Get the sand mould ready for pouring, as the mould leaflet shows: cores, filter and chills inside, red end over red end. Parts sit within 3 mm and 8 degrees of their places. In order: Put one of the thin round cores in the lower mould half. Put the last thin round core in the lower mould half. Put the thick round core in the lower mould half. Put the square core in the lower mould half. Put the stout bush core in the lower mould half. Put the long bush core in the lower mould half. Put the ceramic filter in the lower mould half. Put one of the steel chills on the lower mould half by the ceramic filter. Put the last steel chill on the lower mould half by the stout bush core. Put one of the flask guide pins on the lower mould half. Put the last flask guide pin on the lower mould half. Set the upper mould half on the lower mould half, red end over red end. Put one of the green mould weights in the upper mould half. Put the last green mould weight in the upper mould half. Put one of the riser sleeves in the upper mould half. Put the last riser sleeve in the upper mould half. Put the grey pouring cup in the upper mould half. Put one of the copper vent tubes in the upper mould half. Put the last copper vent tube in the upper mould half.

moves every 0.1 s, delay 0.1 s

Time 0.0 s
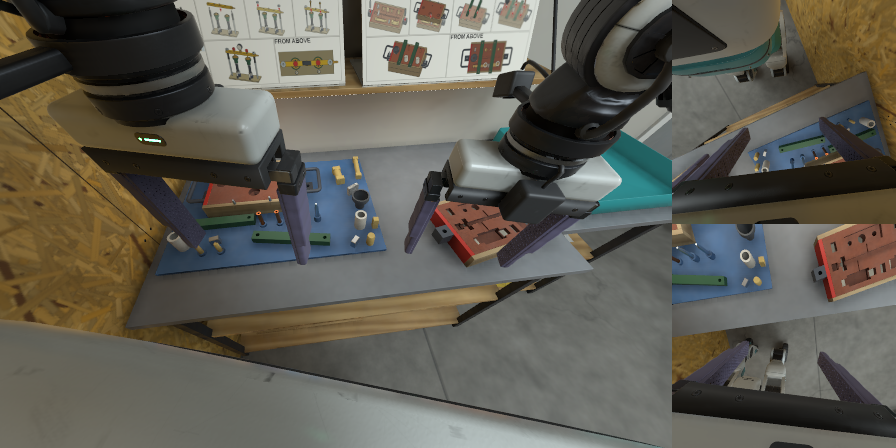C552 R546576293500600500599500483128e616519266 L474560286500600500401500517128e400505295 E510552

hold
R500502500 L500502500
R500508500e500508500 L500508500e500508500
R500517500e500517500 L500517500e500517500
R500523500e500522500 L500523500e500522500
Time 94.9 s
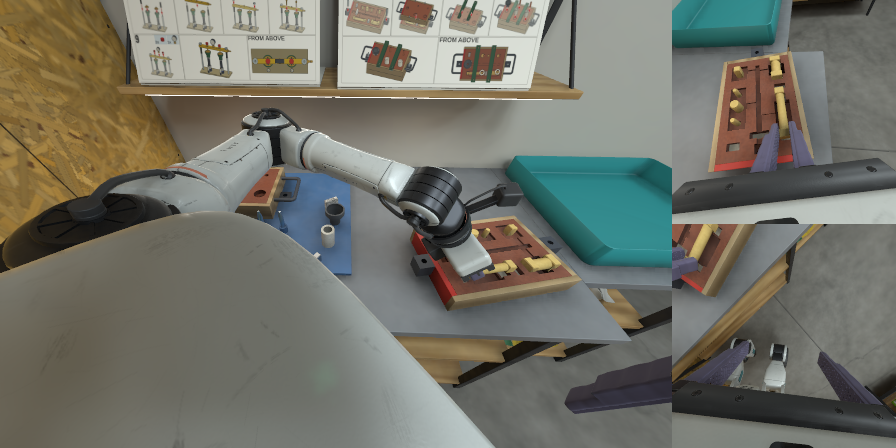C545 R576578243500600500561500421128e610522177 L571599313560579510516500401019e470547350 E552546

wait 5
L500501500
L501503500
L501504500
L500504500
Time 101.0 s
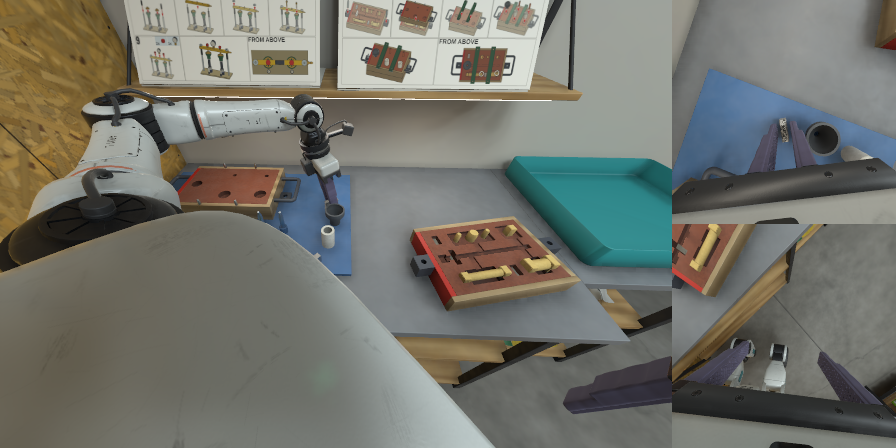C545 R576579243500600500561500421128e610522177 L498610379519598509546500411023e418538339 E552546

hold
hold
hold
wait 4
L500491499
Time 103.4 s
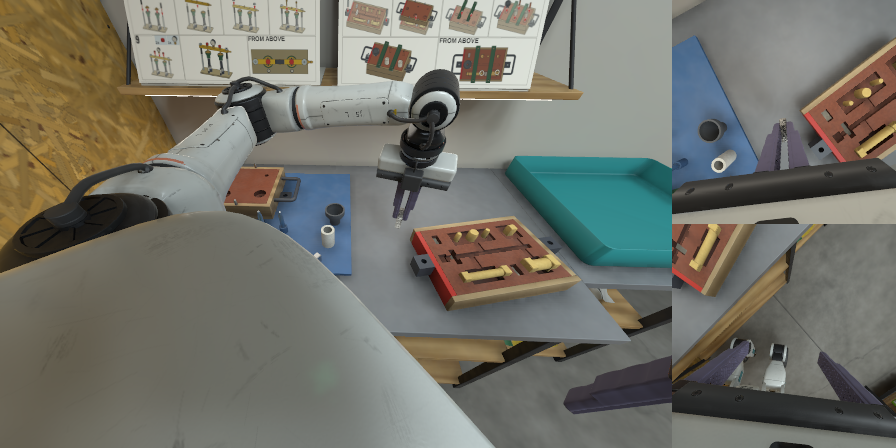C545 R576579243500600500561500421128e610522177 L541592345506598519595500470011e466537351 E552546

L540508480501482499500
L541508481502482499500
L540508481502483499500
L532504480500485499500
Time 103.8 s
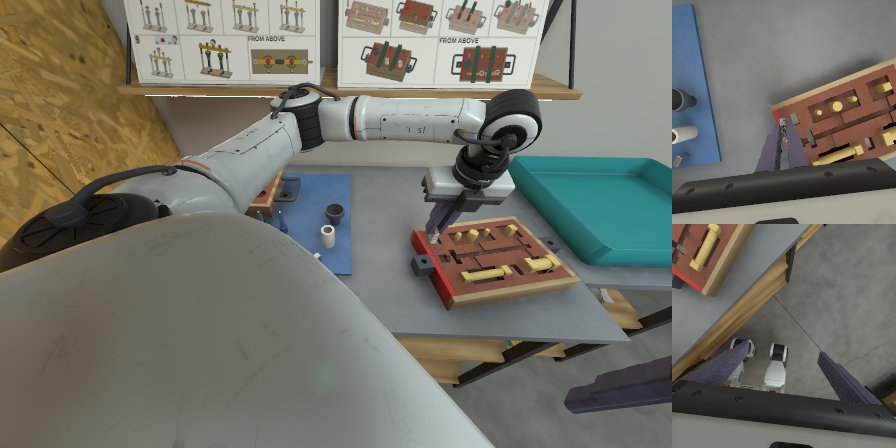C545 R576579243500600500561500421128e610521177 L559595336500598522600500497011e488538346 E552546

L522501481499488499500
L511503486499493499500
L504508492499497500500
L501507497
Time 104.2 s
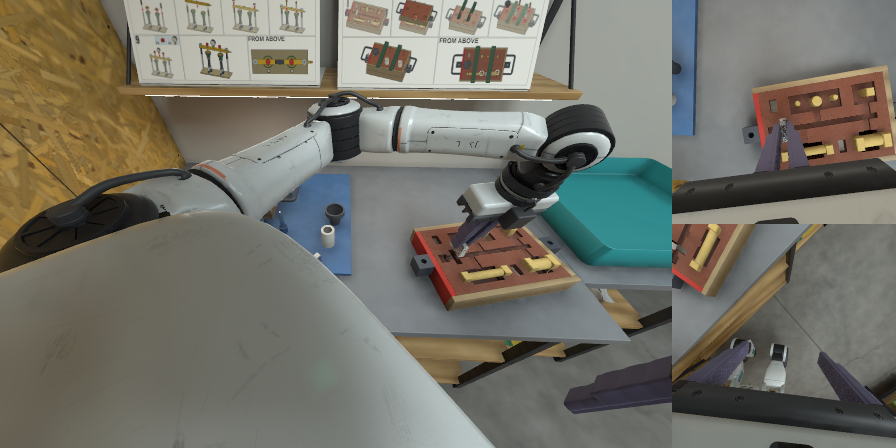C545 R576579243500600500561500421128e609522177 L569597328497598521599500515011e501539339 E552546

hold
hold
hold
L500500500500499500500
hold
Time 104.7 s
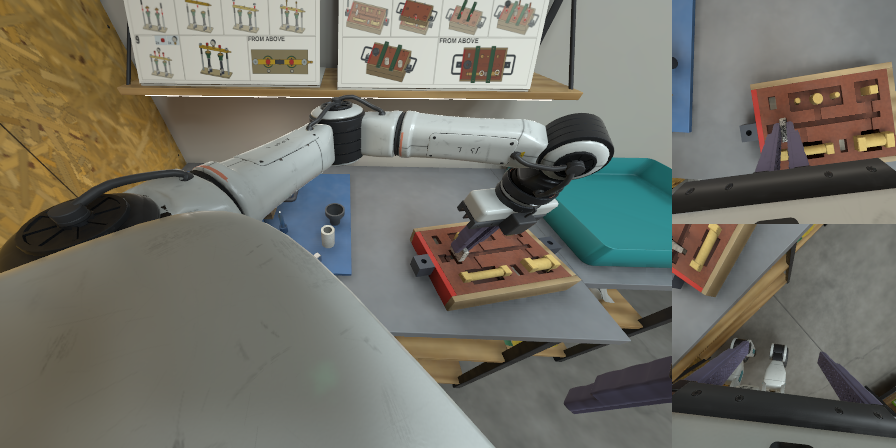C545 R576579243500600500561500421128e610522177 L570599327496598521599500516011e502540339 E552546

hold
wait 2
L500502499
L500504499
L500505500
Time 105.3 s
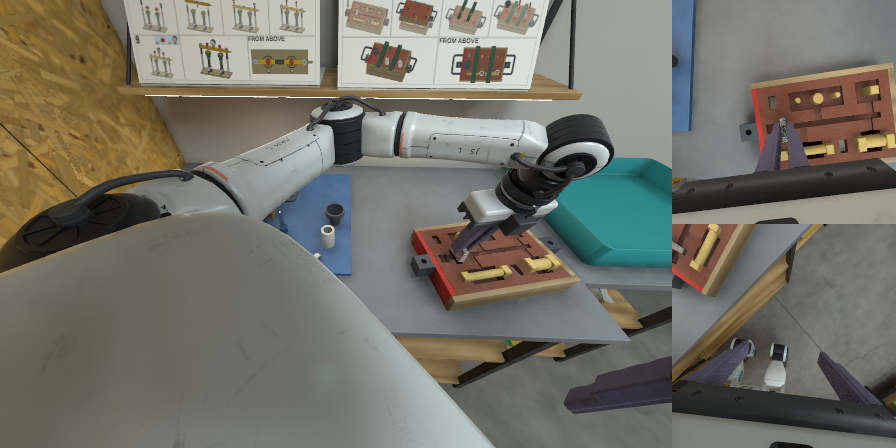C545 R576579243500600500561500421128e610522177 L570599327496598521599500517011e502540339 E552546

L500505500
L500505500
L500505500
L500505500
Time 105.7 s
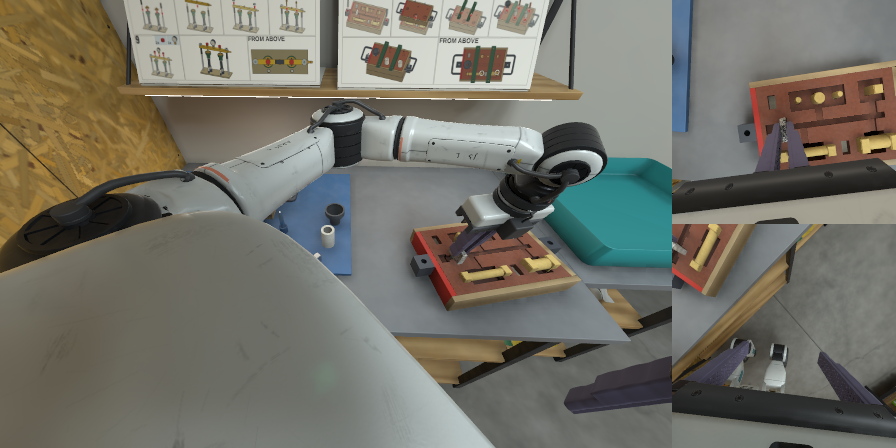C545 R576579243500600500561500421128e610522177 L570601327496598521599500517011e502541339 E552546

L500505500
L500505500
L500506500
L500505500
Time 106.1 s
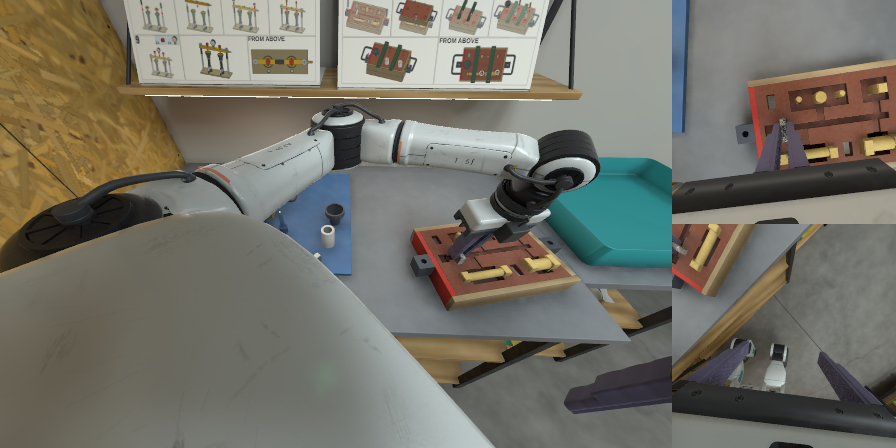C545 R576579243500600500561500421128e610522177 L570604327496598521599500517011e502542339 E552546

L500503500
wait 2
L500500500500500500510
L500500500500500500509
hold
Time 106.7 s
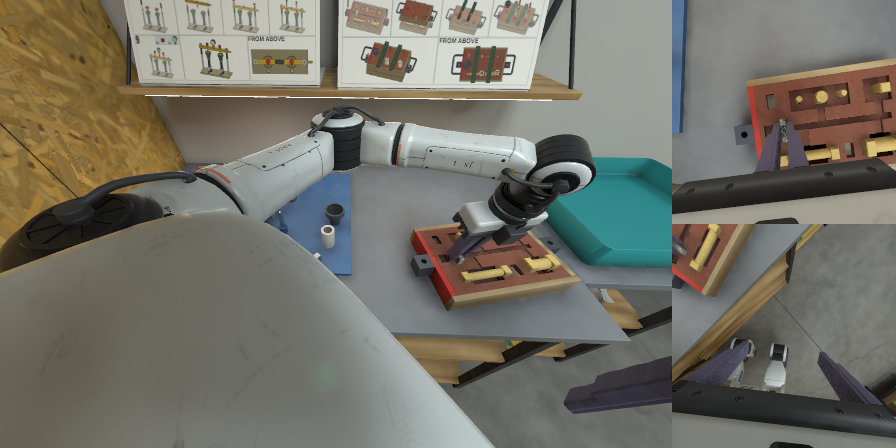C545 R576579243500600500561500421128e610522177 L570605327496598521599500517011e502543339 E552546

hold
L500499500
L500492500
L497485499
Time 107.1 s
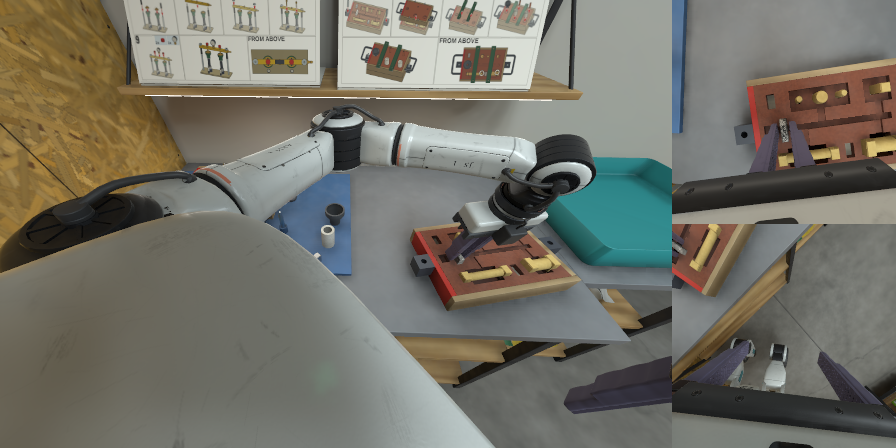C545 R576579243500600500561500421128e610522177 L570605327496598521599500517020e502543339 E552546

L488481499499504500500
L477481501498508500505
L463486502497512500500
L452492501496516500500
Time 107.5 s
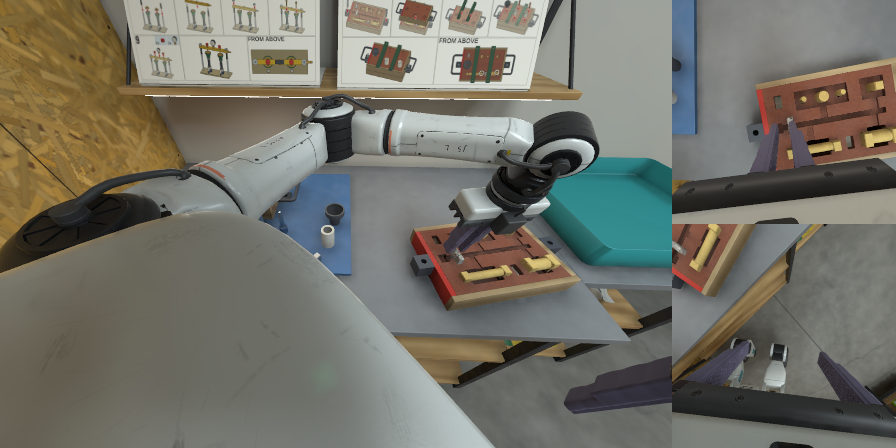C545 R576579243500600500561500421128e609522177 L564597327498598520599500511020e497540342 E552546

L446496500496517500500
L445498500496518501500
L445500500495518502500
L445501501495518502500e439497505
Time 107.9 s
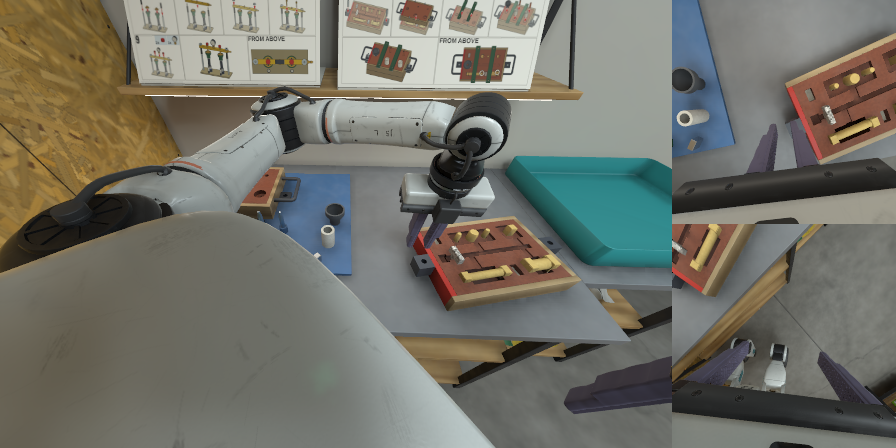C545 R576579243500600500561500421128e610522176 L542595327503599515599499486025e474540350 E552546

L444501501496518502500
L444500500496518503500
L444501500496518503500
L445501501496518503500
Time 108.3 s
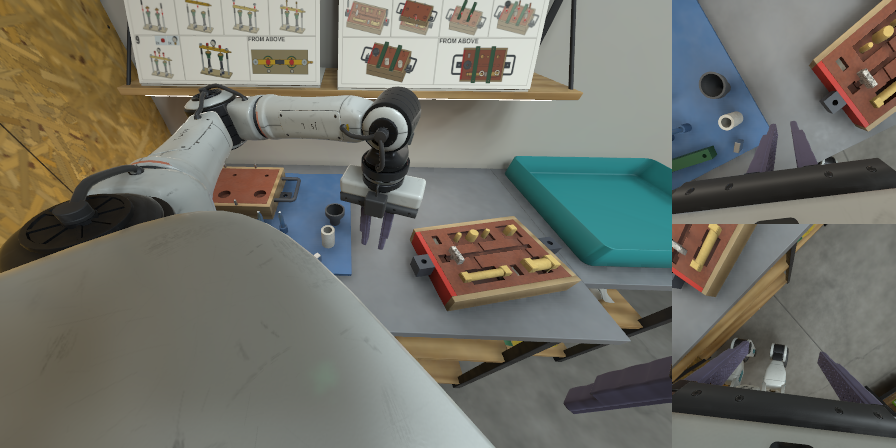C545 R576579243500600500561500421128e610522176 L518595327504600508591499460025e447539350 E552546

L446501501496518503500
L450501500496516503500
L462501500497512503500
L475500501498508503500
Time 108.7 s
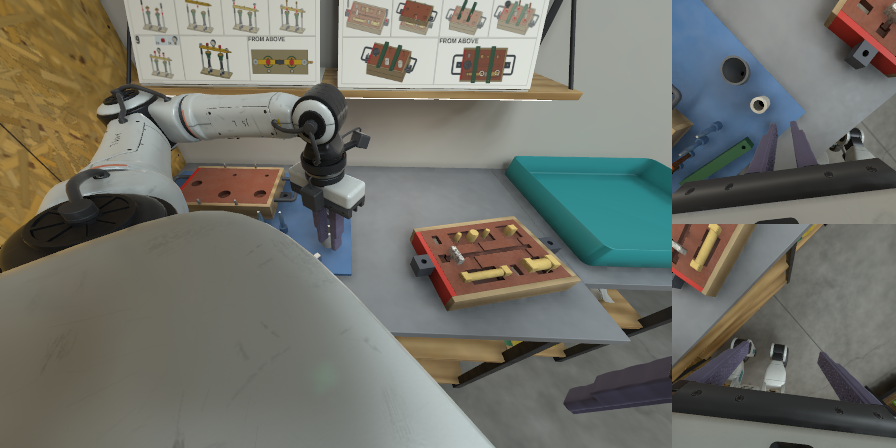C545 R576579243500600500561500421128e610522176 L495595328502600502578499437025e420537340 E552546

L488500501499504502500
hold
hold
hold
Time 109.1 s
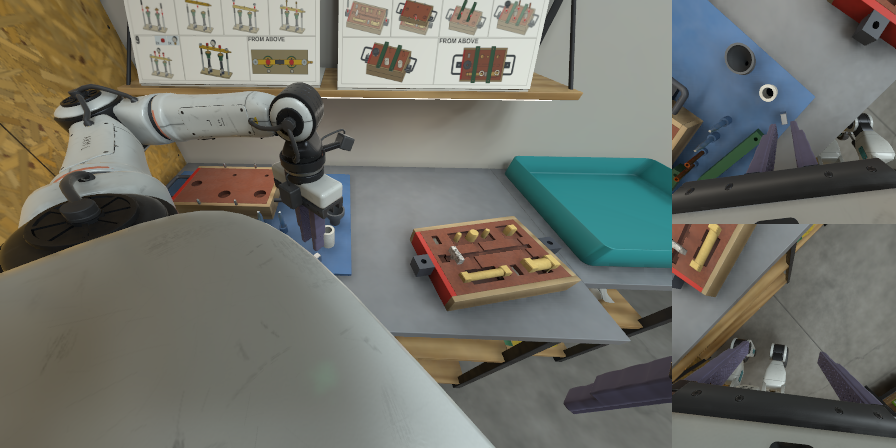C545 R576579243500600500561500421128e610522177 L488595328500600500573500431025e414536336 E552546

hold
L500509500500501500500
L500519500500503500500
L500528500
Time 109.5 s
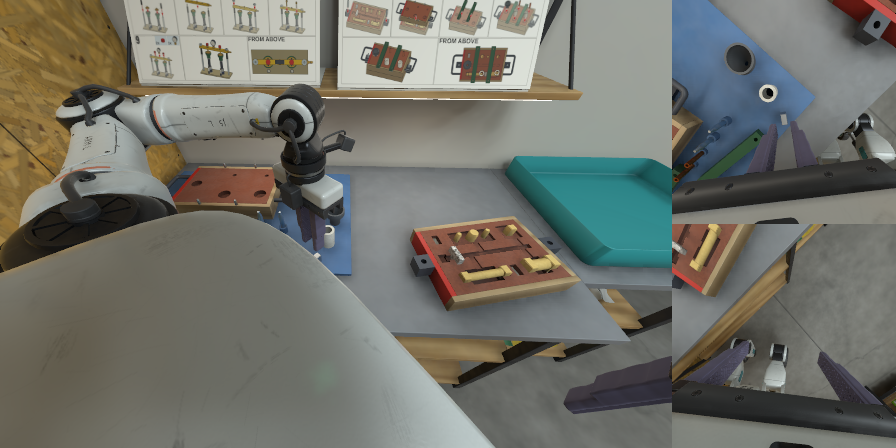C545 R576579243500600500561500421128e610522177 L488597328500600500572500431025e414536336 E552546

L501532501501501500500
L500528500
L500519500
L500509500500500499500
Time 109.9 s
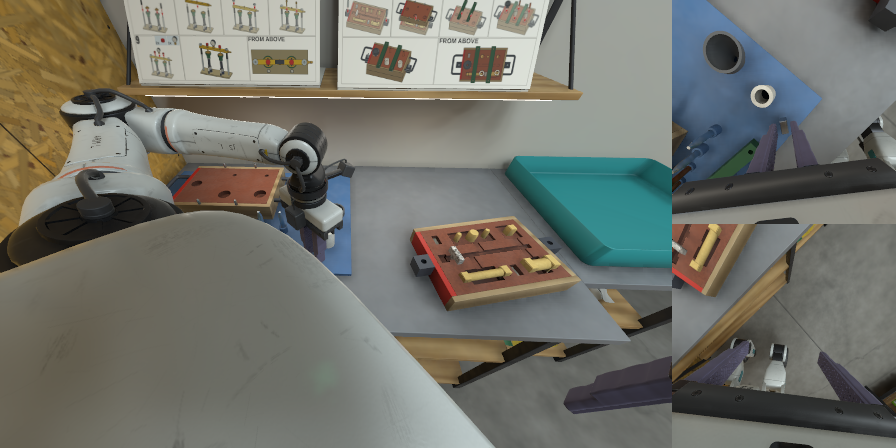C545 R576579243500600500561500421128e610522177 L488609328499600500571501429025e414537336 E552546

hold
hold
L500500500500500500475
hold
hold
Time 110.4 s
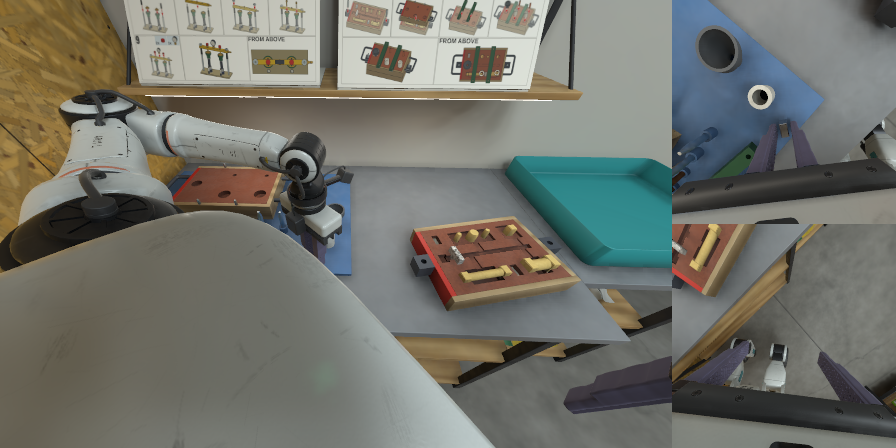C545 R576579243500600500561500421128e610522177 L488612328500600500571500429025e414537336 E552546

hold
hold
hold
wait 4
L501490500
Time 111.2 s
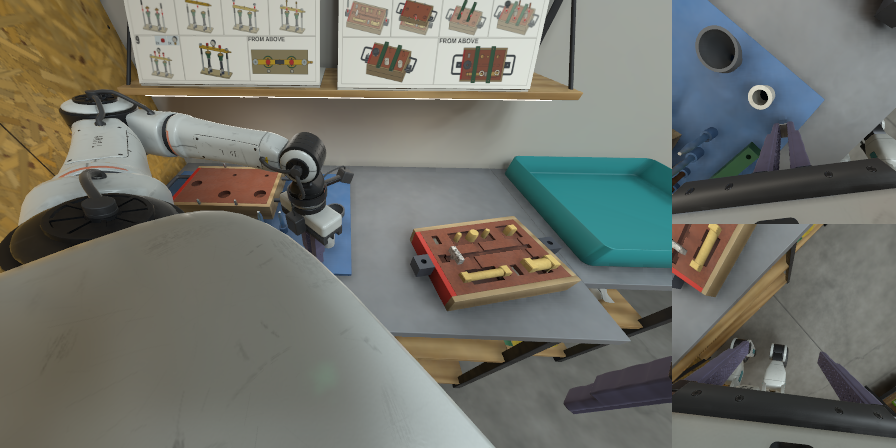C545 R576579243500600500561500421128e610522177 L488612328500600500571500429013e414537336 E552546

L503480501500498500500
L516473503500493500500
L530471504500489500500
L542476506500485500500
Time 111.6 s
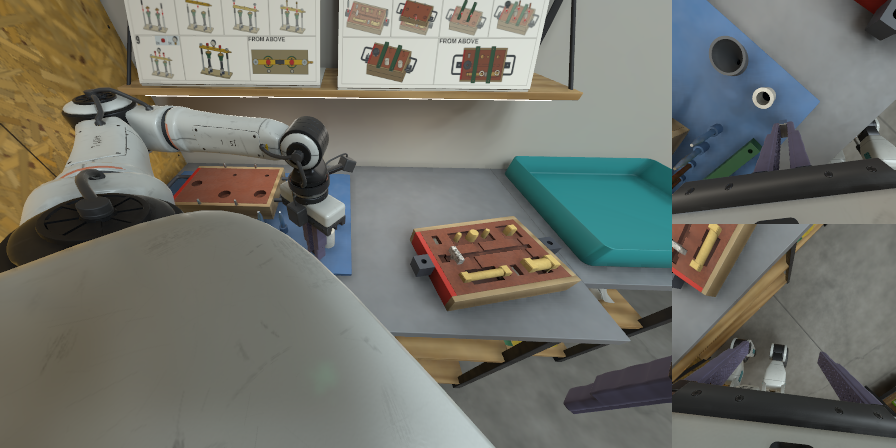C545 R577579243500600500561500421128e610522177 L491604329500600500574500433013e417537338 E552546

L548484507500483500500e554504525
L550491507500482500500e555503520
L550495507501481500500e552501515
L550498507501481499500
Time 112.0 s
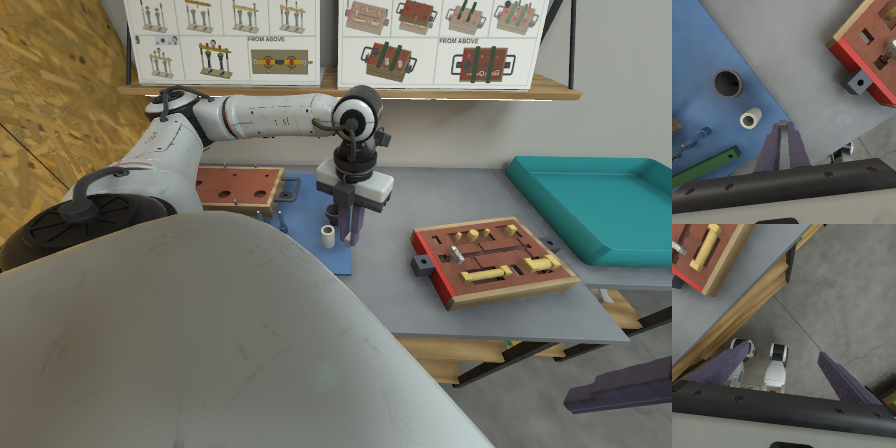C545 R576579243500600500561500421128e610522177 L511597331499600500588500453013e439539348 E552546

L550499508501482499500
L550500508500482499500
L550500508500482499500
L550500507501482499500
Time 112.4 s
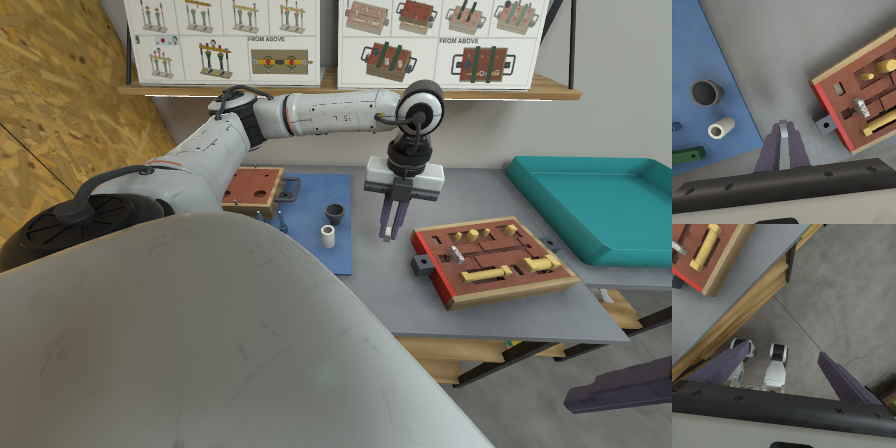C545 R576579243500600500561500421128e610522177 L533596334499600500598501479013e461540351 E552546

L549502507501482499500
L547505508501482499500
L543508507501484499500
L529511505501489499500
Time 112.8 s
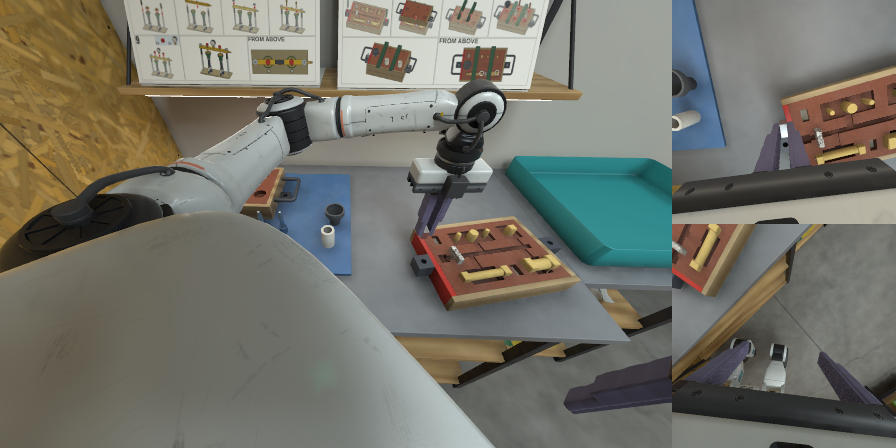C545 R576579243500600500561500421128e610522177 L554597337499600500600501507013e481541348 E552546

L515513503500495499500
L505509502500498498500
L501503501
hold
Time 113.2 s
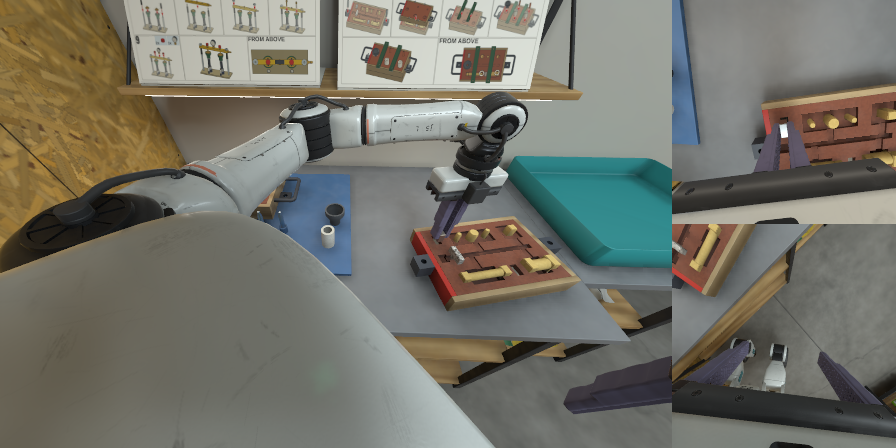C545 R576579243500600500561500421128e610522176 L563601338500600500598500518013e488542345 E552546

hold
hold
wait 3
L501501501
L502502501
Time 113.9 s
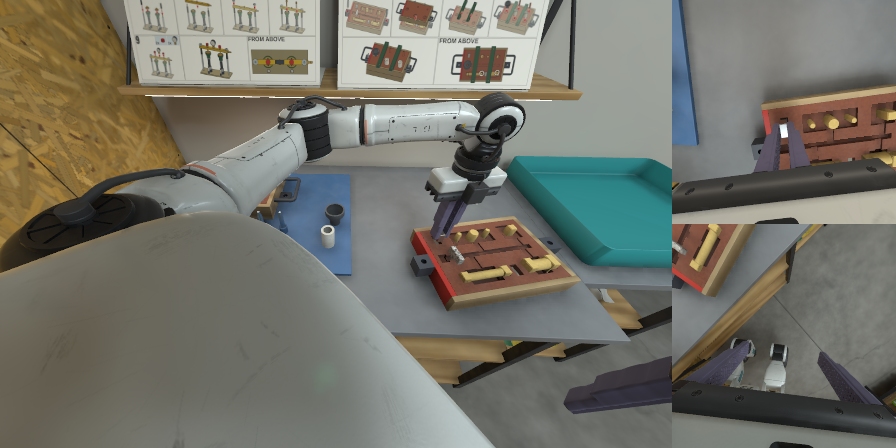C545 R576579243500600500561500421128e610522177 L563601339500600500598500518013e488542346 E552546

L501504500
L500504500
L500505500
L500505500
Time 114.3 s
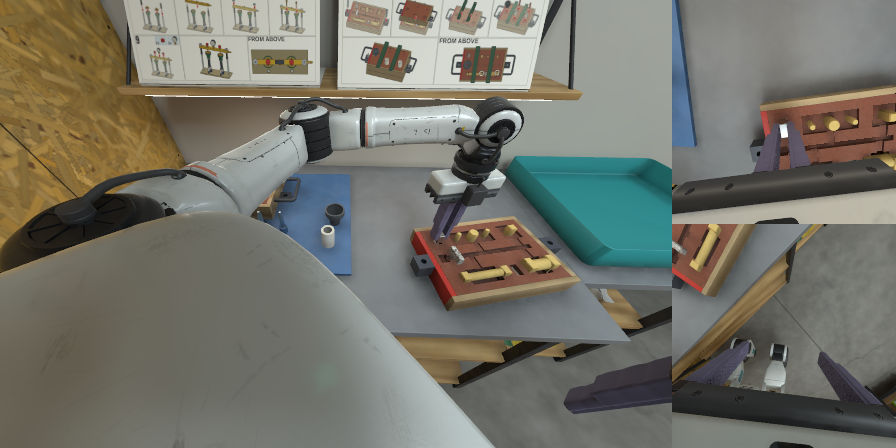C545 R576579243500600500561500421128e610522177 L563603339500600500598500518013e488543346 E552546

L500505500
L500504500
L500504500
L500504500
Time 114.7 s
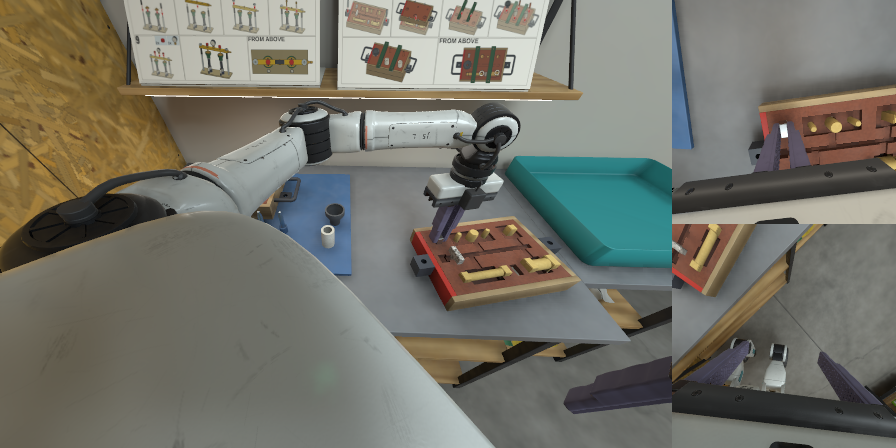C545 R576579243500600500561500421128e610522177 L563605339500600500598500518013e488544345 E552546

hold
hold
L500501500500500500510
L500501500500500500509
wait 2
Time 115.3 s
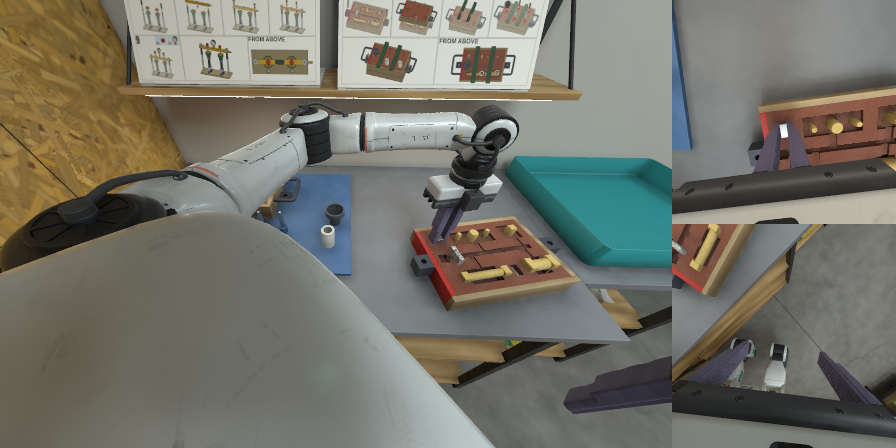C545 R576579243500600500561500421128e610522177 L563606339500600500598500518019e488544345 E552546

L500498500
L500491499
L498483499500501500500
L493473500501503501500
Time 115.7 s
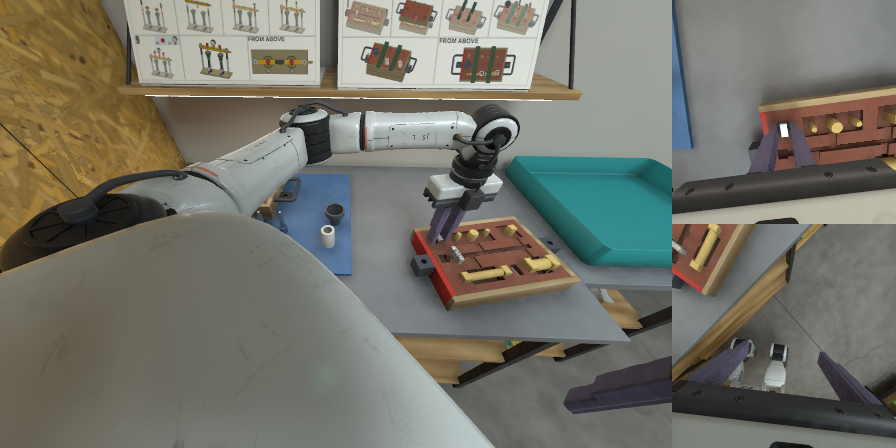C545 R576579243500600500561500421128e610522176 L563604339500600500598500518022e488544345 E552546

L486467501501507501515
L471474502502515500500
L456485503503523500500
L446494504503528500500e447494512
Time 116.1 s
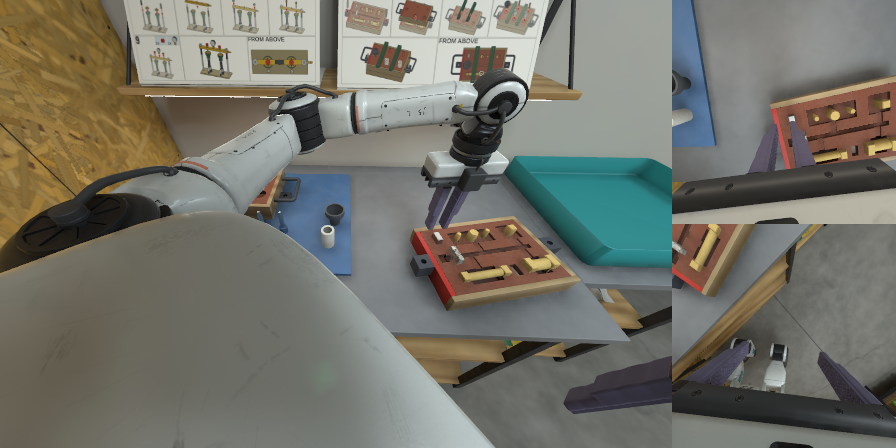C545 R576579243500600500561500421128e609522177 L556593339500600502600500505022e482539348 E552546

L442499504503530500500e440496509
L441501503503531500500
L441502503503531499500
L441502503503531499500
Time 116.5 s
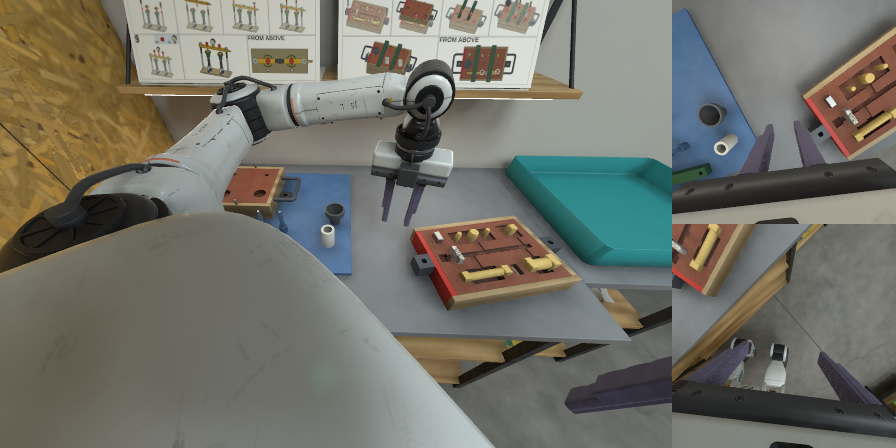C545 R576578243500600500561500421128e610521176 L532591341504600507593499462037e457537351 E552546

L441502502503532499500
L441502502503532498500
L441502502502531498500
L442501502502531497500
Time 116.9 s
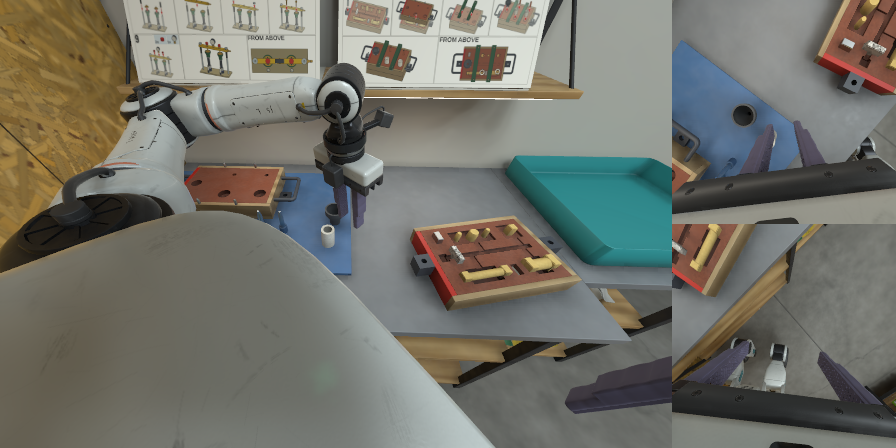C545 R576578243500600500561500421128e609521176 L506591342511599509565500424037e425537343 E552546

L442501502502531497500
L442501501501531497500e444498436
L442501501500532497500e457501437
L442501501500532497500e467506441
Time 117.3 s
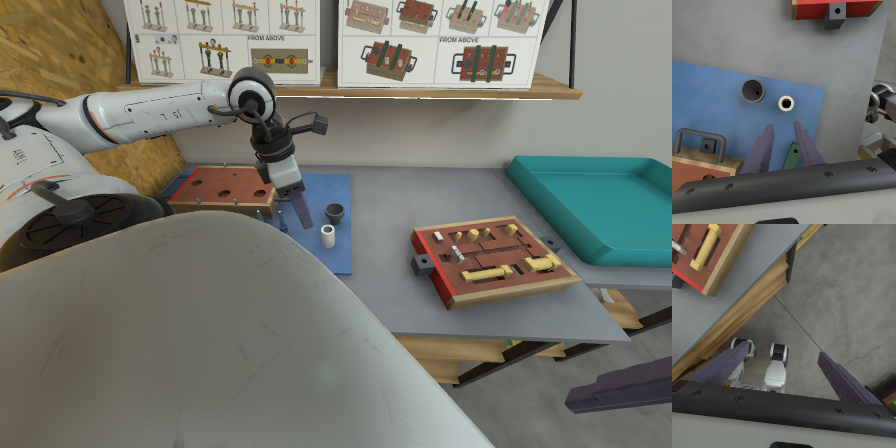C545 R576578243500600500561500421128e610521177 L481592343520598505524500403037e396535317 E552546

L441501501500532497500e478508449
L441501501499532497500e486507461
L440502500499532497500e491507469
L440502500499532497500e495506479
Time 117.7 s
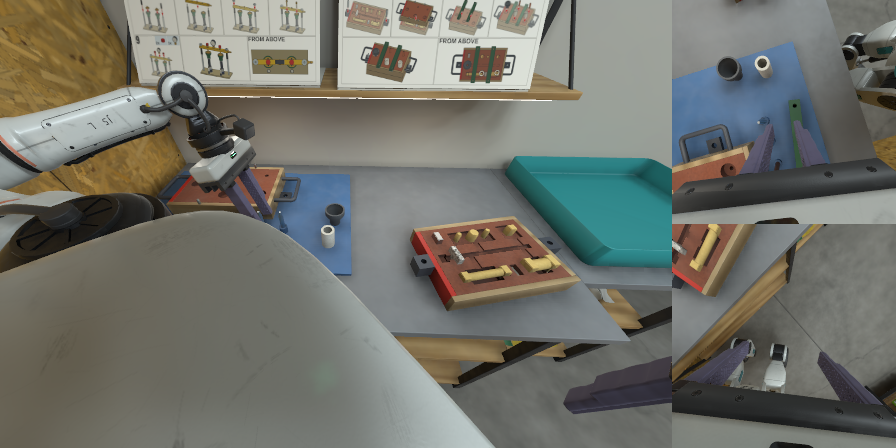C545 R576579243500600500561500421128e610522177 L455593343526596494476500403037e385538294 E552546

L440501500498531498500e498501490
Re500499500 L439501500497532498500e499482497
L438501500497532499500e502463503
L438501500497532499500e504462507
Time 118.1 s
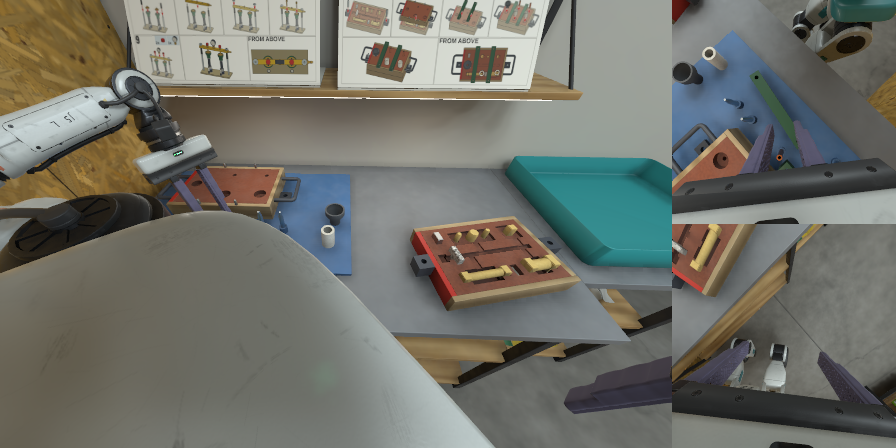C545 R576579243500600500561500421128e610522176 L429593343526594479435501424037e384537287 E552546

L439500501497532499500e506471513
L442501501497530500500e507477516
L448502501497526501500e507483516
L462501501497520501500
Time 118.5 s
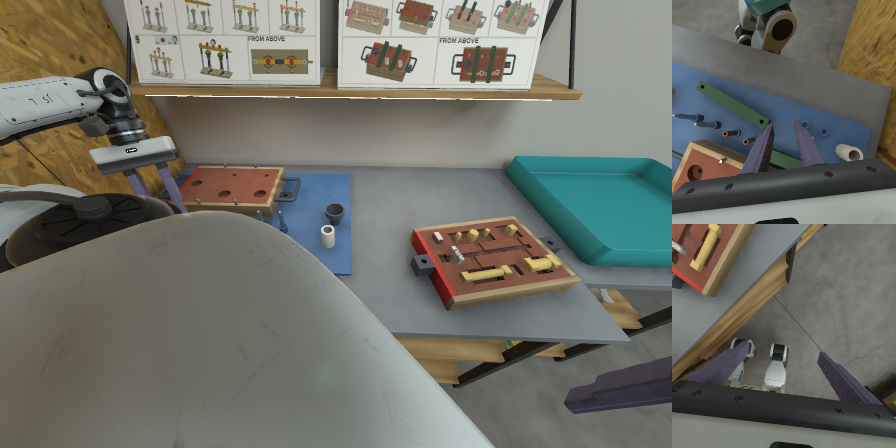C545 R577579243500600500561500421128e610521176 L403594343516592465408502461037e386524291 E552546

L475501501498513501500
L488501501499507502500
hold
L500500501
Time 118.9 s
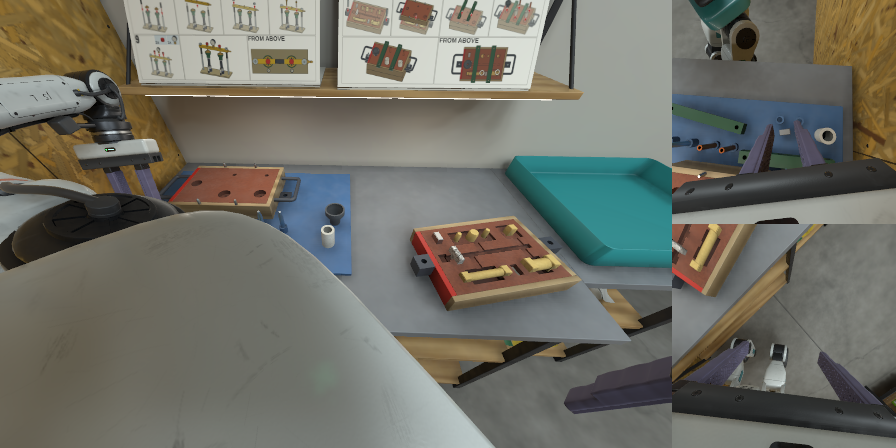C545 R576579243500600500561500421128e610521176 L391594343508591460402501481037e387522295 E552546

hold
hold
hold
L501509500
L502519500
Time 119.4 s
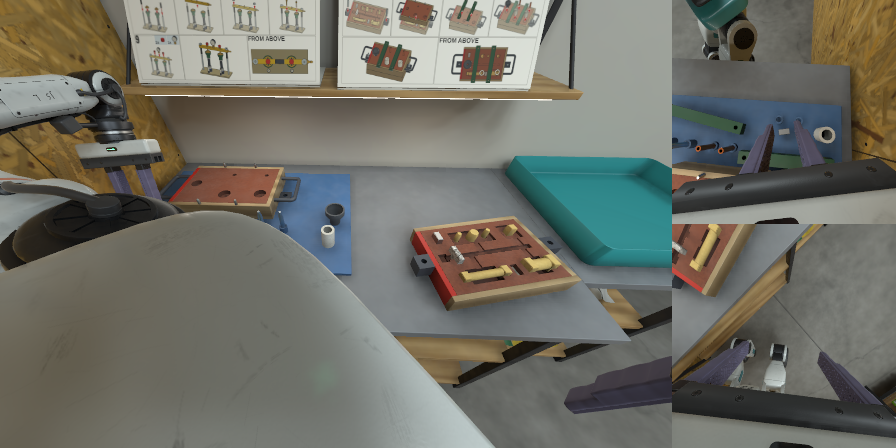C545 R576579243500600500561500421128e609521177 L391594343507591460402500482037e387521296 E552546

L503528500
L502532500
L501528500
L500519501
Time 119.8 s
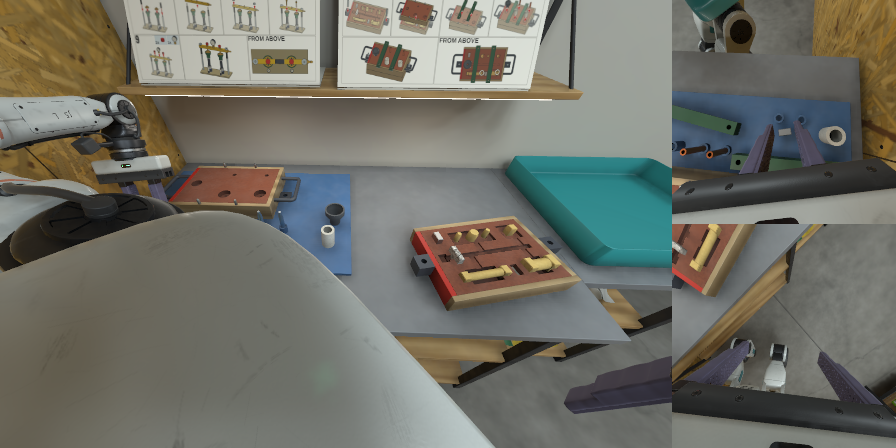C545 R576579243500600500561500421128e609521177 L392605343507591460402500482037e387524297 E552546

L500509501
L500503500
hold
L500500500501501500463
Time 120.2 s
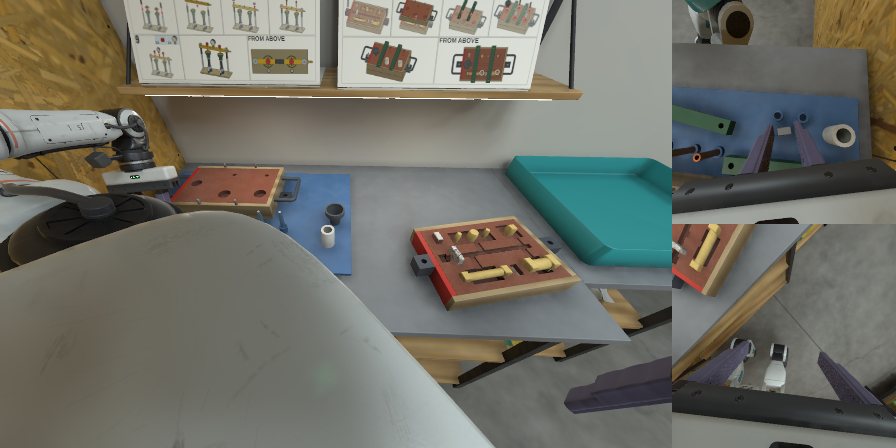C545 R576579243500600500561500421128e609521176 L392610343507591460402500482037e387526298 E552546

hold
L500499500500500500500
hold
L500500500
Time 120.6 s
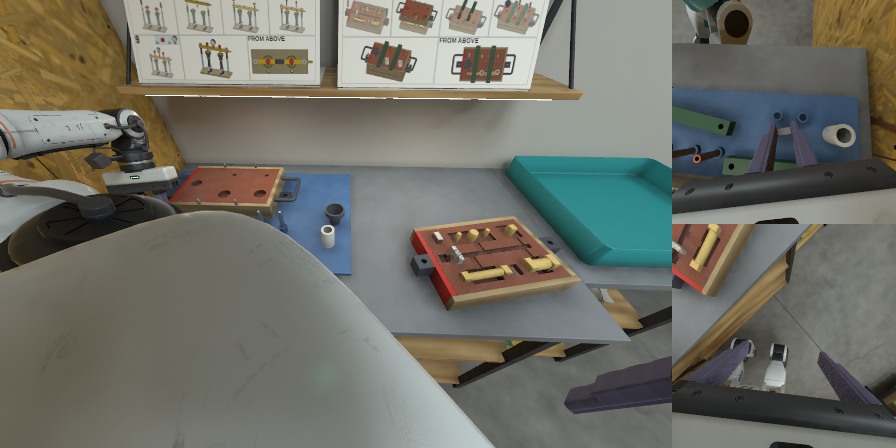C545 R576579243500600500561500421128e610521176 L392610343507592460402500482025e387526298 E552546

hold
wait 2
L502490500
L505480499500499500500e499496495
L518473497500496500500e498495491
